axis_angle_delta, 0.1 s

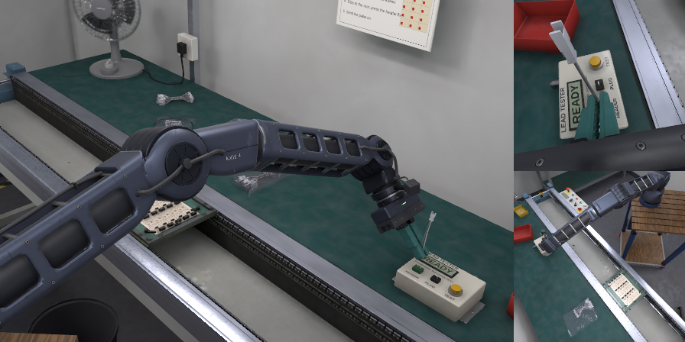R 963 518 94, 50 -50 -70, -71 -71 0, 4. Camera 628 -466 853, -1 86 -51, 100 3 3

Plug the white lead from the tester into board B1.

position: -3.2 1.7 0.8; rotation: 0.55 -0.35 0.76 0.1; gripper: 0.0
